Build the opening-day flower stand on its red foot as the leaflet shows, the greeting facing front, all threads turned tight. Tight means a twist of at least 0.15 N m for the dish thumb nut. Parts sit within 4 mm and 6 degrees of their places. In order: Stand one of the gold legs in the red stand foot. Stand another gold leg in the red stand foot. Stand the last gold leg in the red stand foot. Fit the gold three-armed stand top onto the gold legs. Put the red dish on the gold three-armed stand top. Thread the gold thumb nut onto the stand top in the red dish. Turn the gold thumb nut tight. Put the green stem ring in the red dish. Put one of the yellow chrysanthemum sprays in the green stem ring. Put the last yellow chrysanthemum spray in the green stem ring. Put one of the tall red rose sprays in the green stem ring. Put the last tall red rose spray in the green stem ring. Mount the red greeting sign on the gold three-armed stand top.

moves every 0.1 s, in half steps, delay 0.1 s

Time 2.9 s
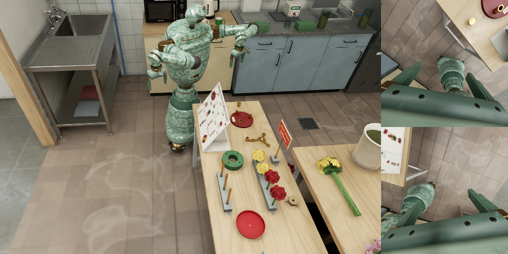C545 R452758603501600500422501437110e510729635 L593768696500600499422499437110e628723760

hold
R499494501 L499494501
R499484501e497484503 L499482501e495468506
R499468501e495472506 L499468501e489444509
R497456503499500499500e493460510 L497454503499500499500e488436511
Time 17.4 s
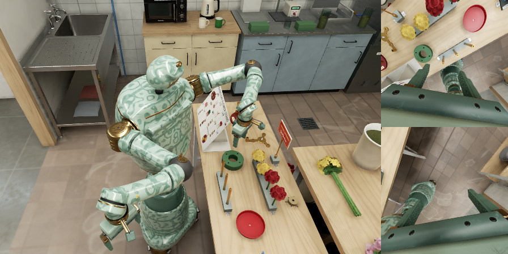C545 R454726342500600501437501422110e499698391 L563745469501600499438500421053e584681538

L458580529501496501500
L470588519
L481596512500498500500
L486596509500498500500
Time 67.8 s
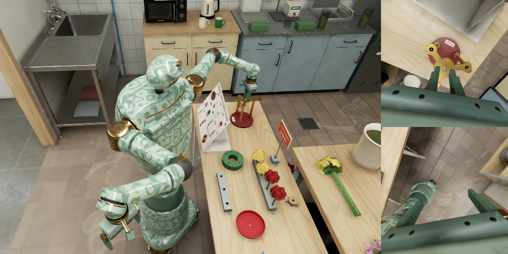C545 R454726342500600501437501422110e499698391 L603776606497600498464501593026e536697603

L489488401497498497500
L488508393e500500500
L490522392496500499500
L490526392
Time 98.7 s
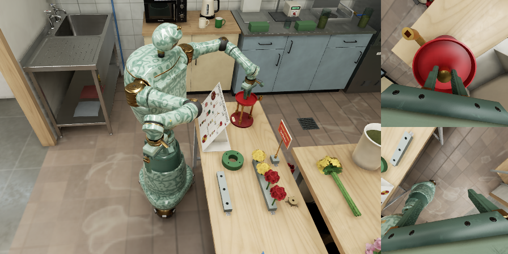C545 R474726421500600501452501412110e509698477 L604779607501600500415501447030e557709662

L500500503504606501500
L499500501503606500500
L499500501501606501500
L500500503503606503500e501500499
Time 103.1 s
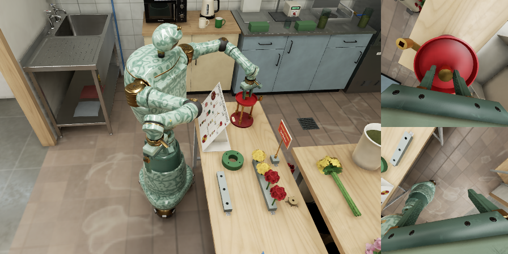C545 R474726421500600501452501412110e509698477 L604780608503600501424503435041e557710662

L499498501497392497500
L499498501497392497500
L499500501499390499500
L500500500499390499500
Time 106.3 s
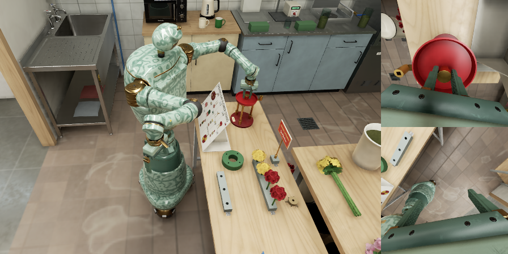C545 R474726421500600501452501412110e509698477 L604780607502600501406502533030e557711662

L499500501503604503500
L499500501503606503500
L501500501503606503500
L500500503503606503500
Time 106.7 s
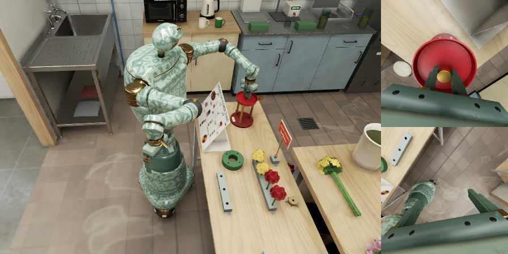C545 R474726421500600501452501412110e509698477 L604780607502600501457500590030e557712662

L499500501504606501500
L499502501504606501500
L500502500504606501500
L500502500504606501500e501500499
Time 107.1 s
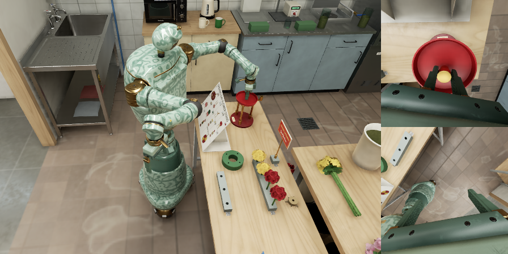C545 R474726421500600501452501412110e509698477 L604779607502600501535499594030e557713662

L500502503504606501500
L500502503504606501500
L499502501504606501500
L500500500504582501500
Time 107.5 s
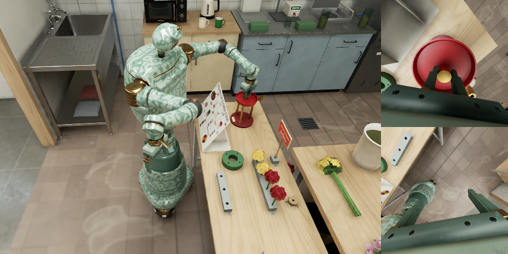C545 R474726421500600501452501412110e509698477 L603780608502600501591498541030e556714663

L500500500503540500500
hold
hold
L500498500501500499511
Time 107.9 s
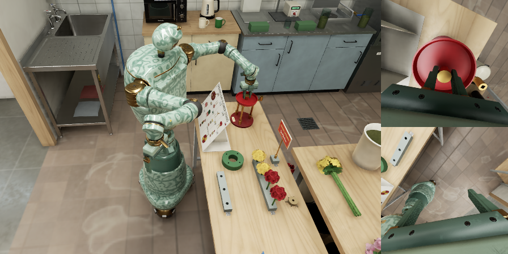C545 R474726421500600501452501412110e509698477 L604780608502600501597497524030e557714662

hold
hold
L499500501
L499500501500492500500
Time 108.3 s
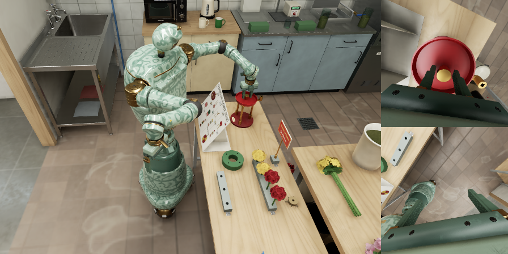C545 R474726421500600501452501412110e509698477 L604780608503600502597497523041e557714662

L499500501499454499500
L500498500499414499500
L500498500499394499500
L499500499497390497500
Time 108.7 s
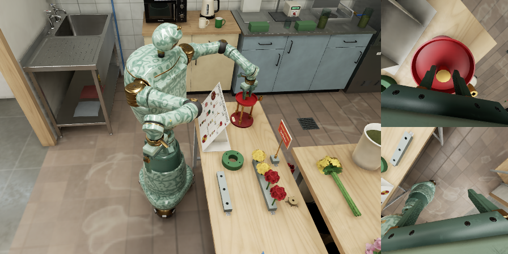C545 R474726421500600501452501412110e509698477 L604780608502600502564497577041e557714662

L500500500498392496500e503488500
L499498501500392497500
L499498501499392499500
L497500500497390497500
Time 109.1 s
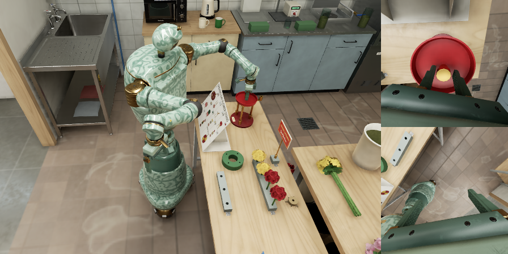C545 R474726421500600501452501412110e509698477 L604780608501600502498498600041e557712662

L500500500498390496500
L500498500500392497500
L499498499499392499500
L499500499497390497500
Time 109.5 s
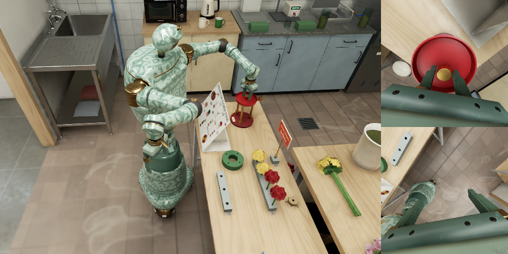C545 R474726421500600501452501412110e509698477 L604780608501600502425500566041e557711662

L499500501497390497500
L499498501497392497500e500492500
L500498500499392499500
L500500500499390499500
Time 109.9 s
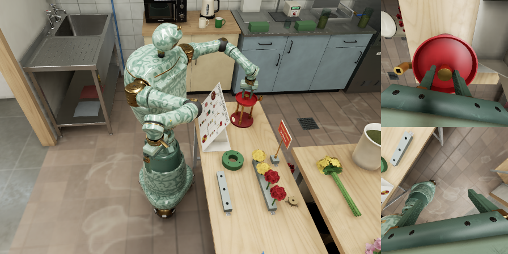C545 R474726421500600501452501412110e509698477 L604780608502600501400502490041e557710662

L499500499500392497500
L500498500498392496500
L500500500497390497500e500488503
L499500501497390497500
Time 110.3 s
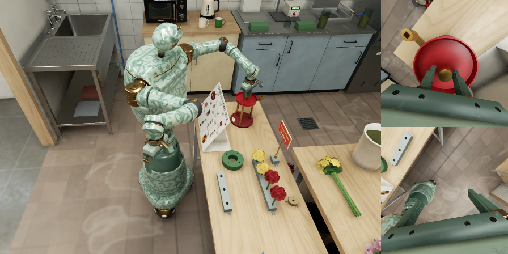C545 R474726421500600501452501412110e509698477 L604780608503600501448502415041e558709662

L500498500499392499500
L500498500499392499500
L499498501497392497500
L497498500497390497500
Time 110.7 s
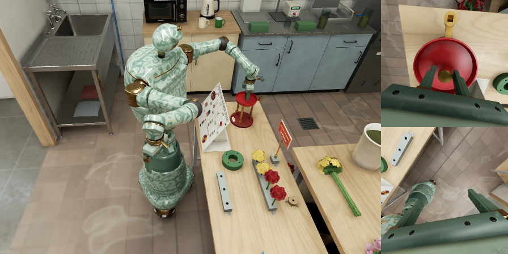C545 R474726421500600501452501412110e509698477 L604780608503600501517500401041e558708662

L500500500497390497500
L500500500500398497500
L500498500499436499500
hold
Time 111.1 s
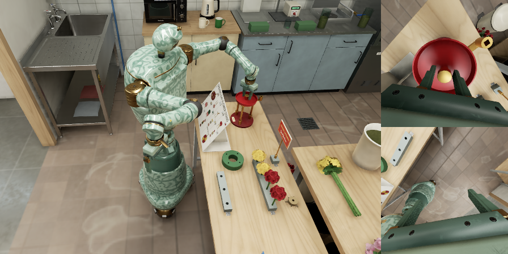C545 R474726421500600501452501412110e509698477 L604780607503600501575499434041e558707662

L499500501
hold
L499500501500500500460
hold
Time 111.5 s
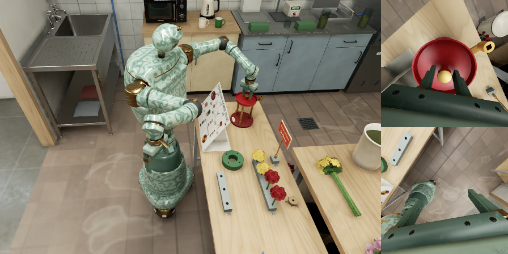C545 R474726421500600501452501412110e509698477 L604780608503600501576498435031e558708662

hold
L499498499
L499500499500508500500
L500500500501524501500
L499500501501550501500
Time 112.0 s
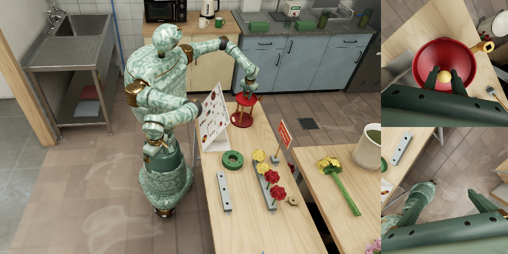C545 R474726421500600501452501412110e509698477 L604780608503600501573498432030e558708662

L499500501501580501500e500496500
L499500501503598503500
L500502500503604503500
L499502499504606501500
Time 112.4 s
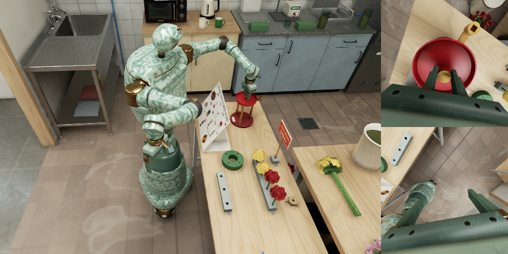C545 R474726421500600501452501412110e509698477 L604780607503600500511499401030e558708662

L499502501504606501500
L497502503504606501500
L497502503504606501500
L499502501504608501500
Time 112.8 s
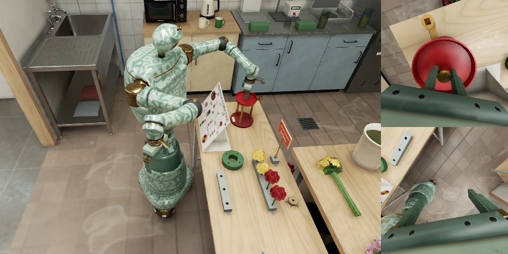C545 R474726421500600501452501412110e509698477 L604780607502600499444500417030e557709663

L500502503507606501500
L500500503506606500500
L500500503504606501500e501498499
L500500503503606500500
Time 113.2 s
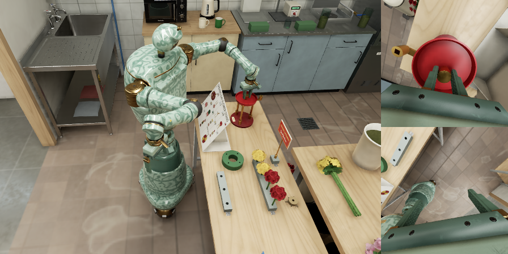C545 R474726421500600501452501412110e509698477 L603780607501600500400501492030e557710662

L501500501503606500500
L501500501503606500500
L500500503503606503500
L499500501503606503500
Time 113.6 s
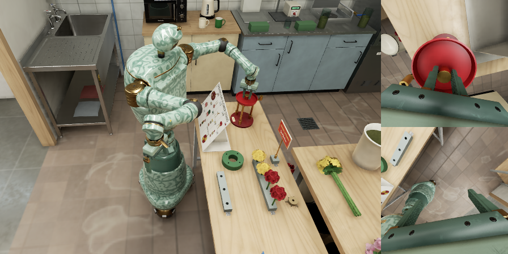C545 R474726421500600501452501412110e509698477 L604780607502600501419501558030e557711662

L499500501503606503500
L500500503503606503500
L501500501503606503500
L500500500504606501500e501498499
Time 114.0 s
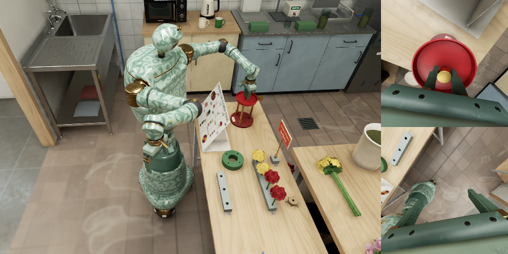C545 R474726421500600501452501412110e509698477 L604780608501600501495499600030e557713662

L500502500503606500500
L499502501503606500500
L499502501504606501500
L500502503504608501500
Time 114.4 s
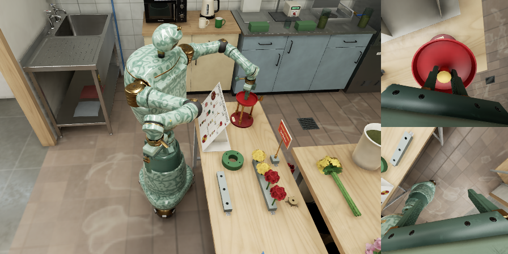C545 R474726421500600501452501412110e509698477 L603780607502600501560498580030e557713663

L501502501504608501500
L501500501504582501500
L500500500503540500500
hold
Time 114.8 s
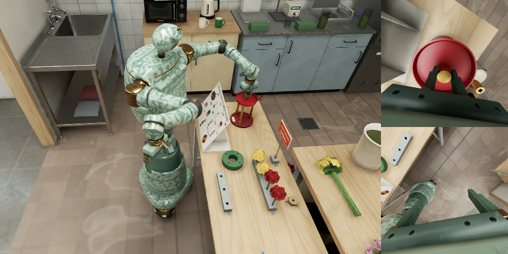C545 R474726421500600501452501412110e509698477 L604780608502600501597498525030e557714662

hold
L500500500501500499511
hold
L499498501501492499500
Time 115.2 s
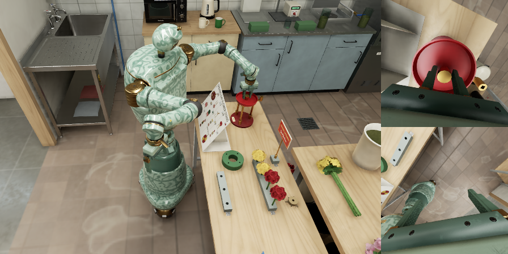C545 R474726421500600501452501412110e509698477 L604780608502600502597497524041e557714662

L499498501499454499500
L500498500497414497500
L500500500500394497500
L499500501500390497500e503490497
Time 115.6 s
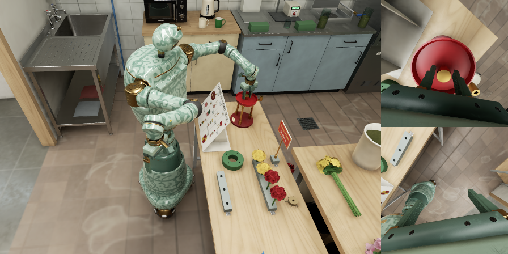C545 R474726421500600501452501412110e509698477 L604780608502600502571497570041e557714662

L497500500497390497500
L499498501497392497500
L499500501500392497500
L500500500500392497500
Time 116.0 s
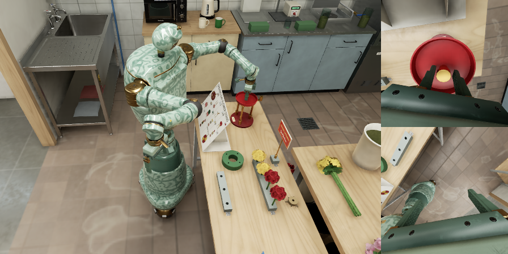C545 R474726421500600501452501412110e509698477 L604780608502600502507498600041e557712662

L499500499497392497500
L499498499497390497500
L500498500500390497500e504486498
L500498500500392497500
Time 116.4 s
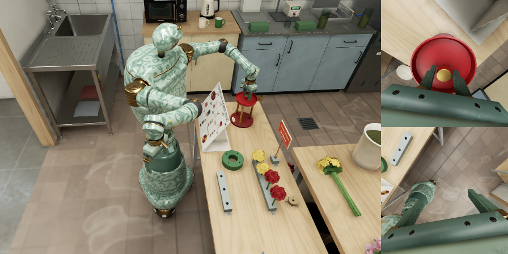C545 R474726421500600501452501412110e509698477 L603780608501600502432500573041e558711662

L500498500497392497500
L499498501497392497500
L497500500499390499500
L499500499499390499500
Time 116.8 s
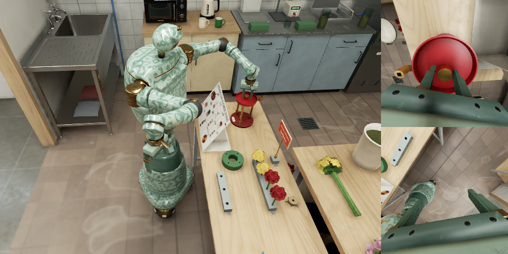C545 R474726421500600501452501412110e509698477 L604780608502600501400502500041e558710662

L500500500499392499500
L500498500498392496500
L500498500498392496500
L499500501499392499500
